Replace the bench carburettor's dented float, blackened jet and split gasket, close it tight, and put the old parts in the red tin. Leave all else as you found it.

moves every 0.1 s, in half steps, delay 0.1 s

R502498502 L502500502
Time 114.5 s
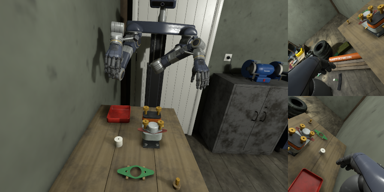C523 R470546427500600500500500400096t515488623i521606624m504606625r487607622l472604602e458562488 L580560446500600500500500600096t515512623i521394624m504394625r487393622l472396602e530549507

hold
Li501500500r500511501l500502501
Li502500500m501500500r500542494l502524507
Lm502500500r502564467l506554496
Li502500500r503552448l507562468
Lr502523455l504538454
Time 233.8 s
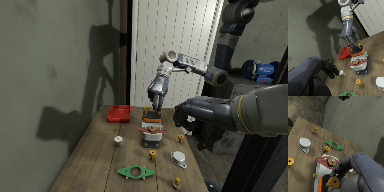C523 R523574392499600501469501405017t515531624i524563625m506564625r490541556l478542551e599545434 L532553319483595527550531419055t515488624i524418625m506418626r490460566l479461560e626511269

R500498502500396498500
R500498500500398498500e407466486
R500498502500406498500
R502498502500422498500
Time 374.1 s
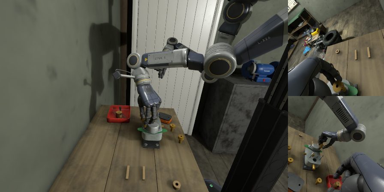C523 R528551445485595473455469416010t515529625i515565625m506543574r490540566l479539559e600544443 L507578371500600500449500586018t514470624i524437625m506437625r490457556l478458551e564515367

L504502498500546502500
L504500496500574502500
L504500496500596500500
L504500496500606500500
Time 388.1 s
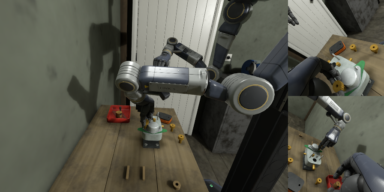C523 R528551444485595473455469416010t515529625i515565625m506543574r490540566l479539559e600544443 L507579370500600500452500412018t516469624i524436625m506436625r490457556l478458551e566530332

L504498502500508500500t499502500i500498500m500498500
Lt499503500i500497500m500497500
Lt499503500i500497500m500496500
Lm500499500
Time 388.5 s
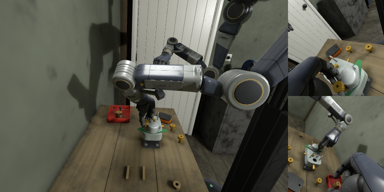C523 R528551444485595473455469416010t515529625i515565625m506543574r490540566l479539559e600544443 L507579371500600500446500416024t515472624i524433626m506433625r490457556l478458551e563527333

L502498500500492500500t500502500
L502498498500456500500i500499500m500501500r500503503l500500503
L504500498500416500500m500499500r500502506l501502505
L506500498500396500500r500501505l501503506
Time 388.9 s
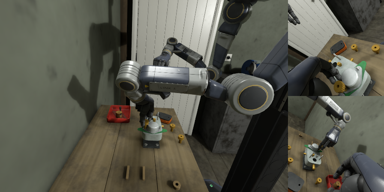C523 R528551445485595473455469416010t515529625i515565625m506543574r490540566l479539559e600544443 L507579371500600500467500406027t515474624i524432626m506433625r490459557l478458552e567530333

L506498498500394500500i499500500r500500503l500501503
L504498500500394500500r500500502l500500502
L502500500500394500500r500500502l500500502
L502500500500396500500r500500502l501501503
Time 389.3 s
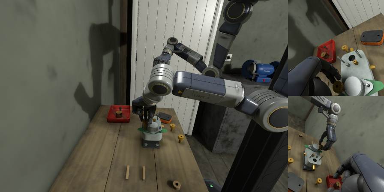C523 R529551444485595473455469416010t515529625i515565625m506543574r490540566l479539559e600544443 L508579370500600500545500411028t515475624i523431626m506431625r490460562l478460557e588541333

L502498502500398500500r500500502e563512509
L502498502500402500500r500500502e548506518
L502498502500404500500r500500502e530502524
L502500502500402500500e511500533
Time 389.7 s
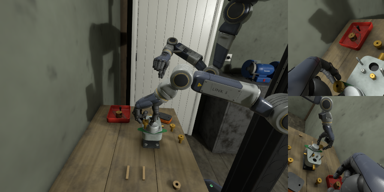C523 R528551444485595473455469416010t515529625i515565625m506543574r490540566l479539559e599544443 L508579371500600500594500466028t515475624i523431626m506431625r490460565l479461560e602544335

L502500502500398500500e496496546
L502500502498396500500
L502500502498394498500
L502500502500394498500
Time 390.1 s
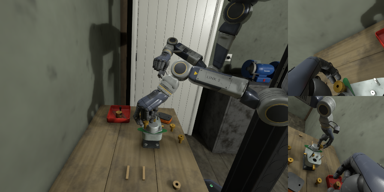C523 R528551444485595473455469416010t515529625i515565625m506543574r490540566l479539559e599544443 L507579371500600501591500541028t515475624i523432626m506431625r490460566l479461560e602543343

L502500502500394498500
L502500502498392498500
L502498502498392498500
L502496500500394500500
